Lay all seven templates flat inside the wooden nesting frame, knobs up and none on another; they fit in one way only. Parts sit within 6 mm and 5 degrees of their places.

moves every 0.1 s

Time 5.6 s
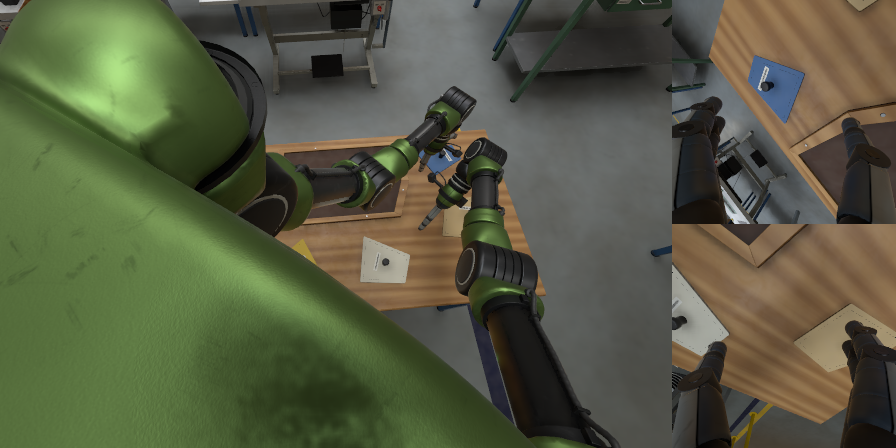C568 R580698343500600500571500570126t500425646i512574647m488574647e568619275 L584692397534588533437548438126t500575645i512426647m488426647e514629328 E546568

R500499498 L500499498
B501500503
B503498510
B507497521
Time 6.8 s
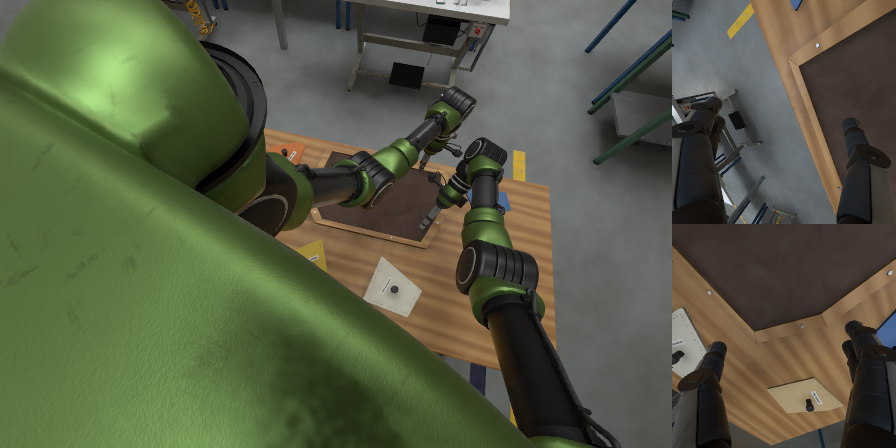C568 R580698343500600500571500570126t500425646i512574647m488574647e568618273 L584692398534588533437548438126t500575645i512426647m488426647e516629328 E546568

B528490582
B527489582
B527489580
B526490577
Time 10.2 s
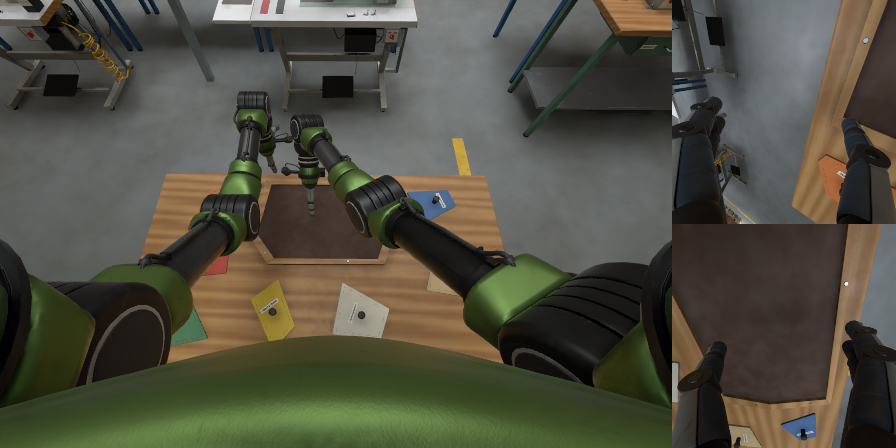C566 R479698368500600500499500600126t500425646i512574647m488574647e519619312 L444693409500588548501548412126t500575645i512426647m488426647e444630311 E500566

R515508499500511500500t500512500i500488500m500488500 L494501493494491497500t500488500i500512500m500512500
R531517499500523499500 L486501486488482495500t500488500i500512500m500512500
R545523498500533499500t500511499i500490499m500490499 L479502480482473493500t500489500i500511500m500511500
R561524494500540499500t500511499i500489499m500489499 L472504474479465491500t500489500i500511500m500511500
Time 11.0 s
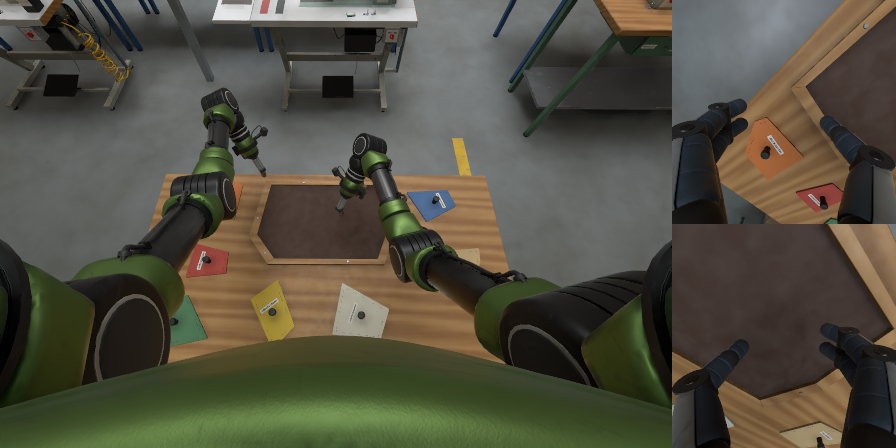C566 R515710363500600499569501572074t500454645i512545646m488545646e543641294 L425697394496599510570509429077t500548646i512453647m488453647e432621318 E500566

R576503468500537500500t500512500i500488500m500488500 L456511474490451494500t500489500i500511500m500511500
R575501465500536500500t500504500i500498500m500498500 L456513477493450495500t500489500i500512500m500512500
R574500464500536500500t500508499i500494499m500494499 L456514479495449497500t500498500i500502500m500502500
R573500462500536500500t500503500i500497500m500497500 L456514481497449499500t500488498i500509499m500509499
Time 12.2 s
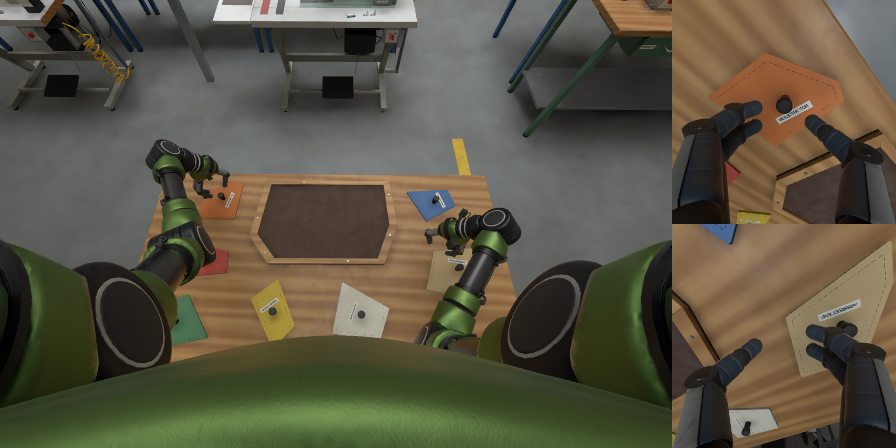C566 R587709324499600499587500450048t500467645i512532646m488532646e553654246 L390712379496600497578505563047t500532645i512468646m488468646e418637296 E500566

R560501456498536496500
R550504463498530496500
R538506472498523496500
R522508483498513497500 L500499499500500500500
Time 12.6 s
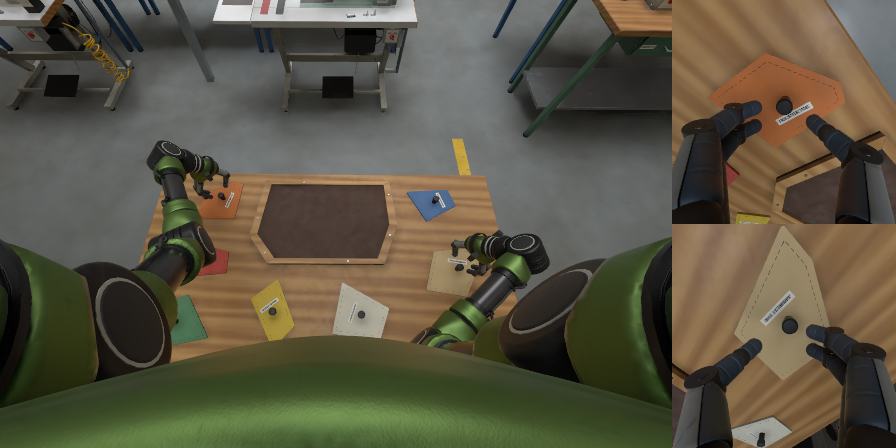C566 R602710313502600497566497425048t500467645i512532646m488532646e549654243 L390712379496600497578505563048t500533646i512468646m488468646e419637296 E500566

R510508493
hold
R501503500
R500501499
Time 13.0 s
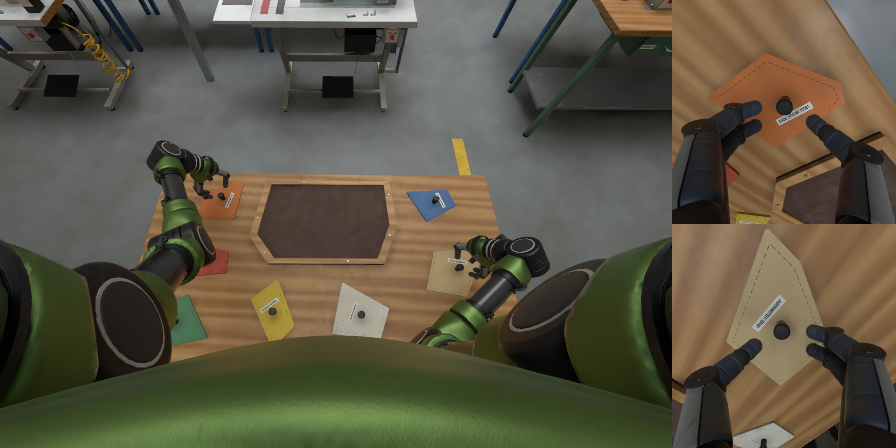C566 R605712311503600496563495422048t500467645i512532646m488532646e549654243 L390713379496600497578505563048t500533646i512468646m488468646e418637296 E500566

hold
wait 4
R501499499 L501499498
L501498498
hold
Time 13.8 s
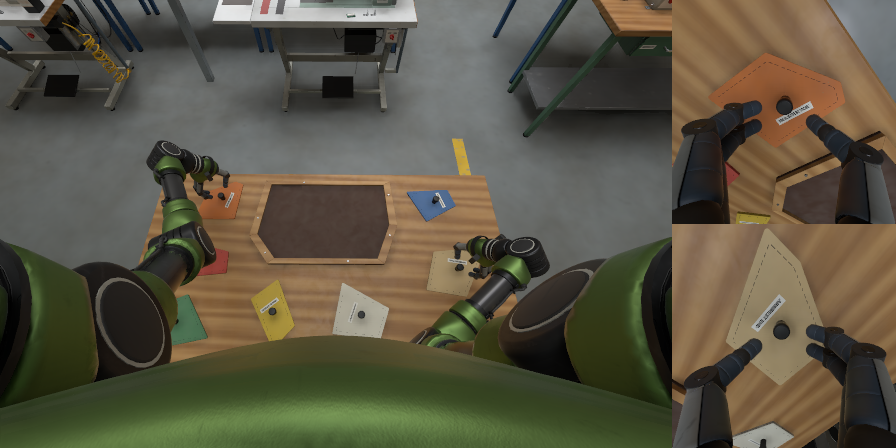C566 R604712311503600496563495422048t500467645i512532646m488532646e549654243 L390712379496600497578505563048t500533646i512468646m488468646e419637295 E500566

hold
hold
L501508499t500496500i500504500m500504500
L502517499t500495500
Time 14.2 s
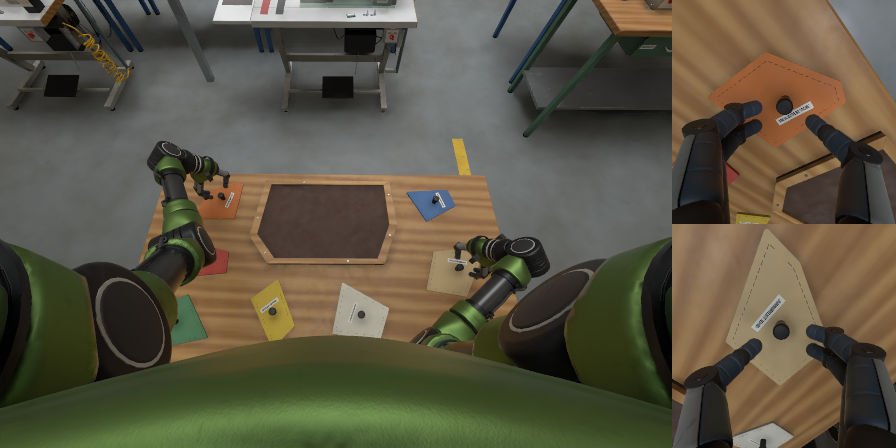C566 R605712311503600496563495422048t500467645i512532646m488532646e549654243 L390714379496600497578505563045t500532646i512469646m488469646e419637295 E500566

L502525499t500495500i500505500m500505500
L501527499t500495500i500504500m500504500
L501523499t500495500i500504500m500504500
L501517499t500495500i500504500m500504500
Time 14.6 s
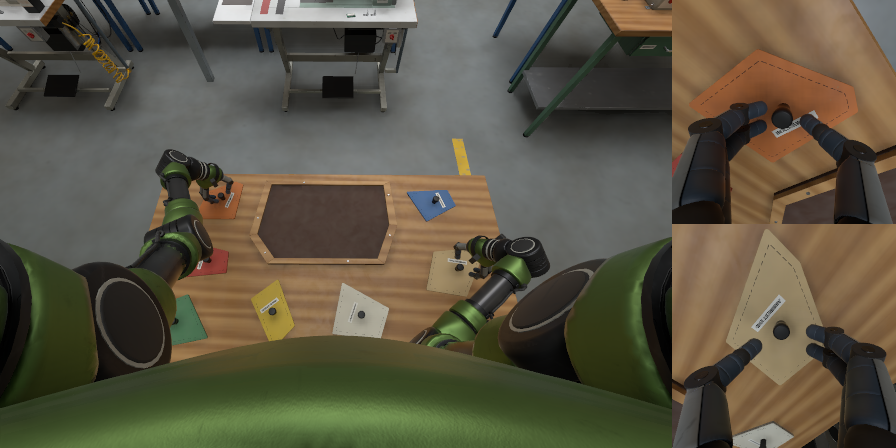C566 R605712311503600496563495422048t500467645i512532646m488532646e549654243 L390722379496600496578505563036t500527646i512474646m488474646e417635298 E500566

L500509499t500495500i500504500m500504500
Lt500495500i500504500m500504500
Lt500495500i500504500m500504500
Lt500495500i500504501m500504501
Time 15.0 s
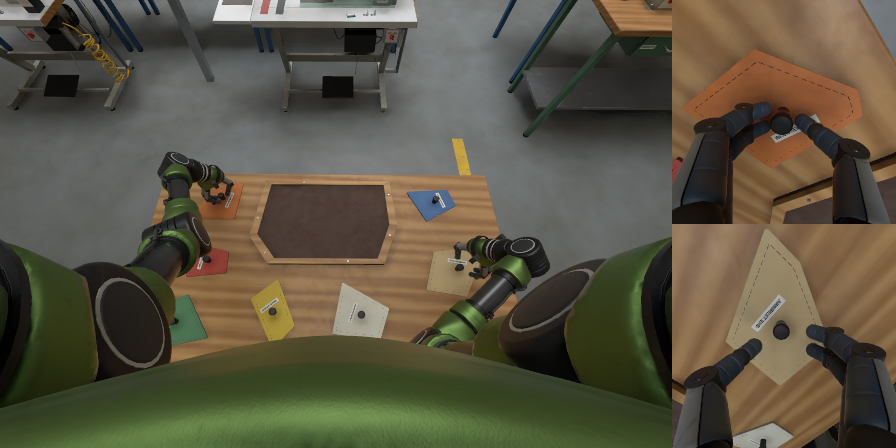C566 R605712311503600496563495422048t500467645i512532646m488532646e549654243 L390724379496600497578505563025t500521646i512478646m488478646e417634299 E500566

Lt500495500i500504501m500504501
Lt500495500i500505500m500505500
Lt500495500i500506500m500506500
Lt500495500i500506500m500506500
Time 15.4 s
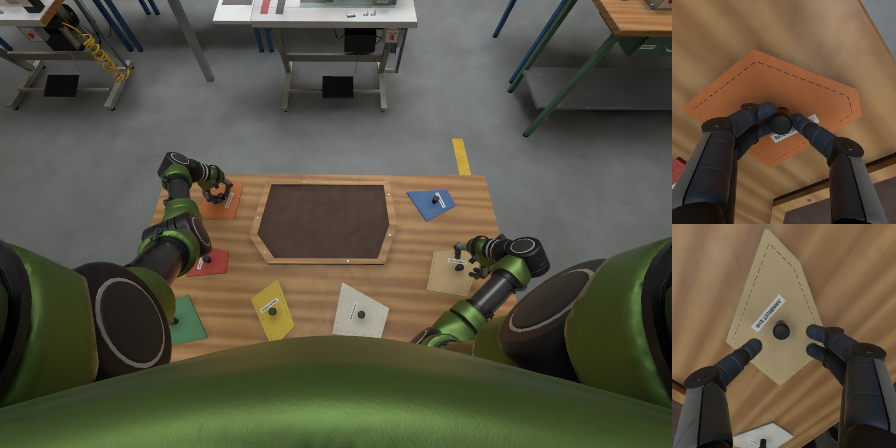C566 R605712311503600496563495422048t500467645i512532646m488532646e549654243 L390724379496600497578505563014t500515646i512484647m488484647e417634299 E500566

Lt500500499i500506500m500505500
L501498499t500501500i500501500m500506500
L501494499t500497499i500503499m500502499
L501488499t500491497i500504498m500503498
